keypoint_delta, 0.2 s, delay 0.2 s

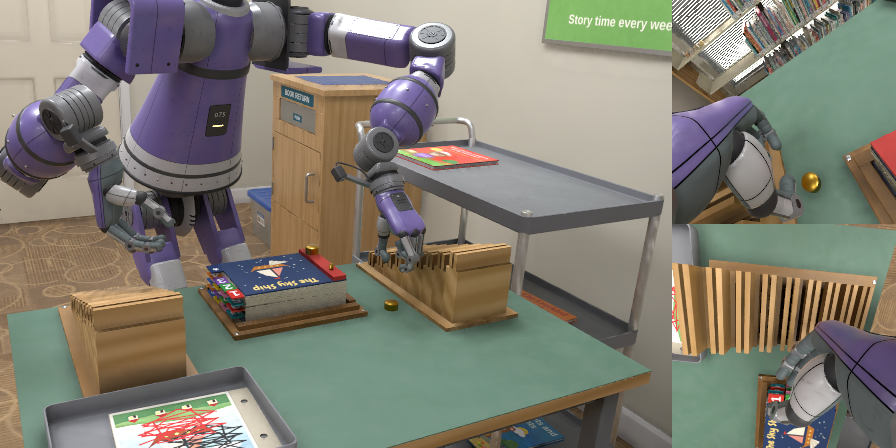R -257 357 1011, 91 42 -5, -42 91 2, 28, tips 15 26 125, 21 68 126, 4 69 125, -12 69 121. L 126 459 1157, -1 100 1, -53 -1 85, 21, tips 17 -22 106, 17 -72 108, 6 -44 74, -10 -41 65. Base. Camera 538, 1 31 95, 100 -4 0

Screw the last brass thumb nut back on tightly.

R500500500501497500498505500t500500500i500500500m500500500r500499500 L502547499500500503505499495t501500500i500500500m500500500r500500499
